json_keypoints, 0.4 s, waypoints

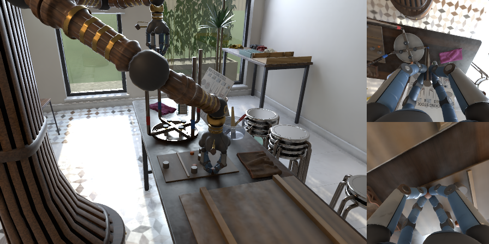R 695 -267 25, 0 0 -100, -35 94 0, 15, tips 0 -17 177, 17 -1 177, 0 18 178, -17 0 177. L 571 314 424, 0 0 -100, -82 57 1, 14, tips 0 16 179, 17 0 179, 1 -17 180, -17 0 179. Base. Camera 301 -1199 685, 24 88 -40, 96 -26 1
{"right": {"points": [695.1, -267.0, 145.3, 700.9, -283.3, 25.3, 688.9, -250.7, 25.3], "thumb": [0.0, -16.7, 177.4], "index": [17.3, -0.5, 177.4], "middle": [0.1, 17.6, 178.0], "ring": [-17.1, -0.3, 177.3]}, "left": {"points": [571.6, 313.6, 543.7, 557.1, 323.6, 423.7, 584.9, 304.1, 423.6], "thumb": [0.0, 16.3, 179.1], "index": [17.1, 0.3, 178.8], "middle": [0.5, -17.3, 179.8], "ring": [-16.6, -0.1, 179.4]}, "base": [0.0, 0.0, 0.000]}

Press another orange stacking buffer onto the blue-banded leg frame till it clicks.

{"right": {"points": [695.2, -267.0, 151.3, 698.6, -276.5, 31.3, 691.6, -257.6, 31.3], "thumb": [0.0, -9.7, 173.6], "index": [6.6, -0.2, 172.1], "middle": [0.1, 5.8, 172.3], "ring": [-6.6, 0.0, 171.8]}, "left": {"points": [571.6, 313.6, 543.5, 562.9, 319.5, 423.6, 579.3, 308.1, 423.5], "thumb": [-1.0, 4.2, 171.9], "index": [3.1, 0.3, 170.8], "middle": [-0.5, 1.3, 169.2], "ring": [0.4, 0.9, 170.4]}, "base": [-0.1, 0.0, 0.000]}
